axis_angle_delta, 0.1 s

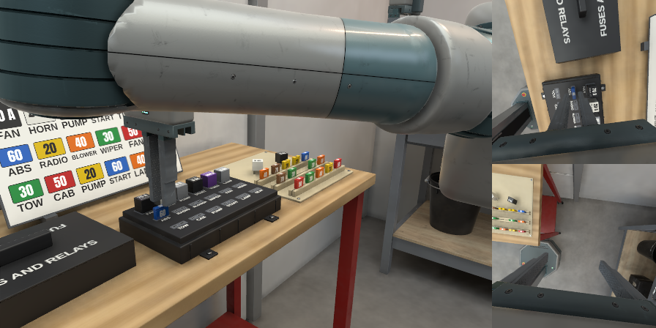R 412 -439 1155, 0 0 -100, 0 -100 0, 128. L 498 372 944, 0 0 -100, 100 3 0, 22. Base. Camera -34 766 1212, 62 -72 -31, -76 -65 1

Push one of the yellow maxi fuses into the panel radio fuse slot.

right position: 0.0 0.0 0.0
left position: 0.5 -5.4 2.7; rotation: 0.39 0.77 -0.51 0.2; gripper: 2.5
base: 0.0 0.0 0.0
